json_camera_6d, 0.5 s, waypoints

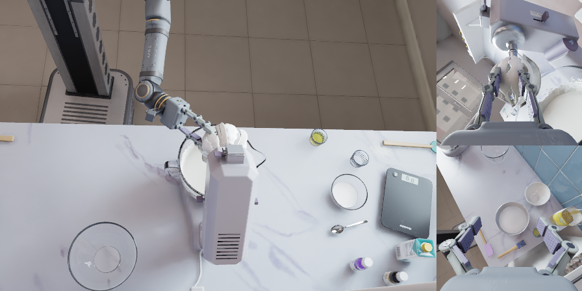R -801 36 900, 48 56 68, -52 80 -30, 106. L -33 -24 1066, 73 54 -42, -36 82 44, 31. Camera 2082, 12 -37 -92
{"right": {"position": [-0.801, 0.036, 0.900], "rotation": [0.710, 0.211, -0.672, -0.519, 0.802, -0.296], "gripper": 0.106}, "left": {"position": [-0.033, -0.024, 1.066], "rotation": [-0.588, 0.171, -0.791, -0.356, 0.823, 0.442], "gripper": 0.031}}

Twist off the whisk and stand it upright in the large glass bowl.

{"right": {"position": [-0.800, 0.036, 0.900], "rotation": [0.710, 0.210, -0.672, -0.519, 0.801, -0.298], "gripper": 0.106}, "left": {"position": [-0.021, -0.038, 1.060], "rotation": [-0.491, 0.002, -0.871, -0.611, 0.712, 0.346], "gripper": 0.000}}
